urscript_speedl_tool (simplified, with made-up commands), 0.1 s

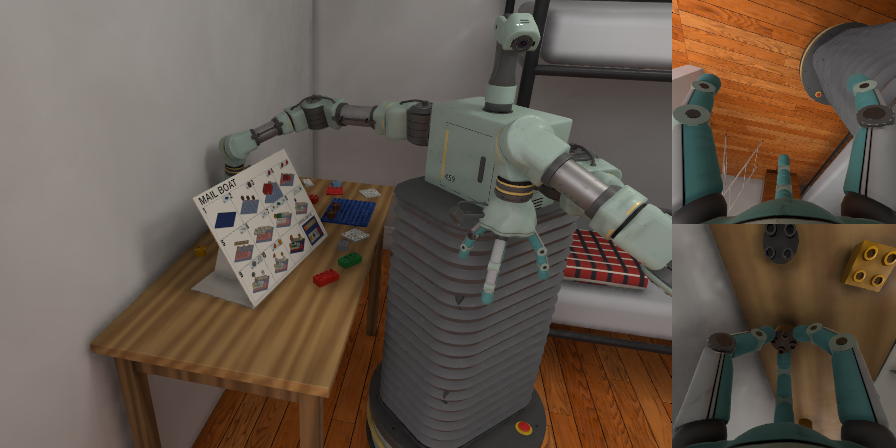R -324 681 1449, -11 98 15, 56 18 -81, 25, tips 0 -20 146, 18 10 146, -18 11 146. L 297 456 733, 0 100 0, -53 0 85, 142, tips 0 82 147, 71 -41 147, -71 -41 147. Base. Camera 714, 1 44 90, 100 -2 0

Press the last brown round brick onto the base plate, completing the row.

right: speedl(in_tool([0.162, 0.008, -0.120, 0.00, 0.00, 0.10]), a=5)
right: rq_move(236)
right: set_thumb([0.000, 0.000, 0.000])
right: set_index([0.000, 0.000, 0.000])
right: set_middle([0.000, 0.000, 0.000])
left: speedl(in_tool([0.000, 0.000, 0.000, 0.00, 0.00, 0.00]), a=5)
left: rq_move(0)
left: set_thumb([0.000, 0.000, 0.000])
left: set_index([0.000, 0.000, 0.000])
left: set_middle([0.000, 0.000, 0.000])
set_base([0.000, 0.000, 0.00])
